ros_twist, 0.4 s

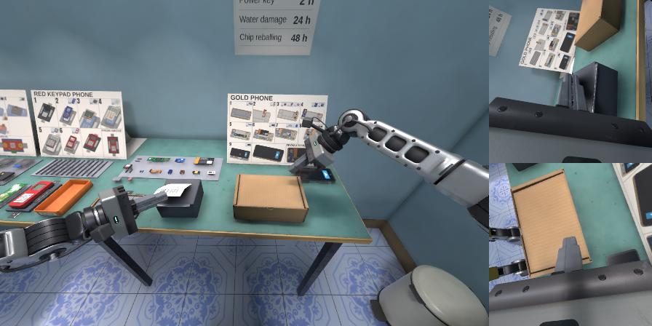R 555 -131 130, 6 59 -81, 100 -10 0, 0. L 416 244 132, 70 -69 -21, -29 -1 -96, 0. Base. Head 3 39. Camera 126 5 495, 78 4 -63, 5 -100 0

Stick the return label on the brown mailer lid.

right_twist: {linear: {x: 0.000, y: 0.000, z: 0.000}, angular: {x: 0.00, y: 0.00, z: 0.00}}
right_gripper: {position: 0.000}
left_twist: {linear: {x: 0.001, y: 0.001, z: 0.030}, angular: {x: 0.00, y: 0.00, z: 0.00}}
left_gripper: {position: 0.000}
cmd_vel: {linear: {x: 0.000, y: 0.000}, angular: {z: 0.000}}
head: {pan: 0.00, tilt: 0.00}
